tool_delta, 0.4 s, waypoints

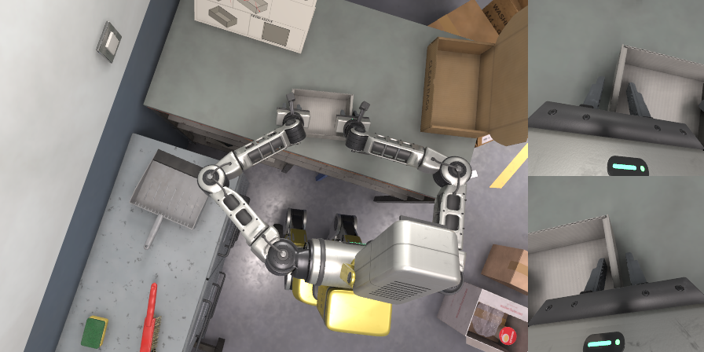R 319 1226 318, 9 80 59, 100 -4 -9, 35. L 111 1212 338, 3 80 59, 100 3 -9, 40. Base. Camera 1256, 1 100 7, 100 -1 0

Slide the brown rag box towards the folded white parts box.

R532502457502502503508 L541483422497500498519 B500500500
